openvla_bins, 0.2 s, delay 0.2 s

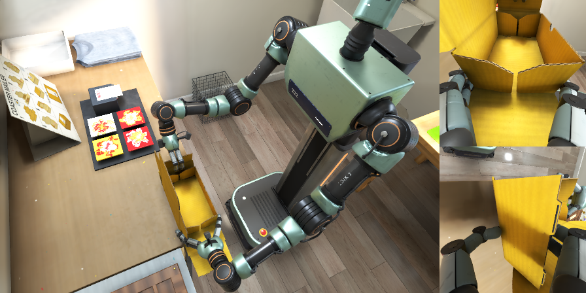R -169 83 1085, 16 90 41, 38 32 -87, 36, tips 0 -26 127, 12 28 131, -12 27 131. L -80 294 1017, -44 -44 78, 89 -32 32, 126, tips 0 85 140, 12 -77 144, -12 -76 146. Base. Camera 1028, 7 -57 -82

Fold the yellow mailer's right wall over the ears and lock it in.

120 103 126 115 132 124 78 128 127 129 128 128 128 128 128 128 128 128 128 128 128 128 255 128 128 128 128 128 128 128 128 128 128 128 128
